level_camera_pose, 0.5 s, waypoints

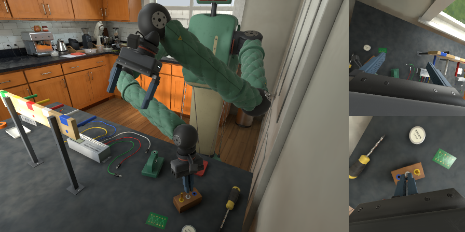R 71 557 454, 11 97 -24, -91 0 -41, 7. L -125 195 462, -35 88 -31, -87 -19 46, 110. Camera 1439, 1 48 88, 100 -3 0
R518639363511597476409500459007 L469549365465588469413481546110

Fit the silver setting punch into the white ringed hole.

R518641363511597476409500459000
